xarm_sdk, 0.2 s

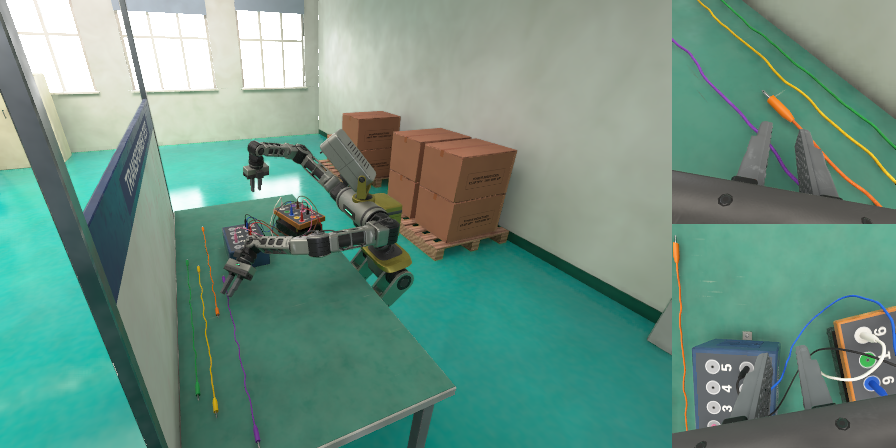R 450 -338 262, 5 -20 -98, -97 -26 0, 24. L 682 135 49, 65 51 -57, 61 -79 0, 24. Base. Camera 734 1214 858, -37 -81 -46, -91 41 2
right.set_servo_cartesian([450.2, -338.3, 261.7, 179.9, -12.1, -75.0])
right.set_gripper_position(188)
left.set_servo_cartesian([682.3, 134.9, 48.6, -179.7, -55.1, 37.6])
left.set_gripper_position(185)
base.move(0.0, 0.0, 0.0)

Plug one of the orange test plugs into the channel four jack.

right.set_servo_cartesian([450.2, -338.4, 261.6, 179.8, -12.0, -75.0])
left.set_servo_cartesian([685.4, 138.0, 47.1, -179.7, -55.1, 37.9])
left.set_gripper_position(339)
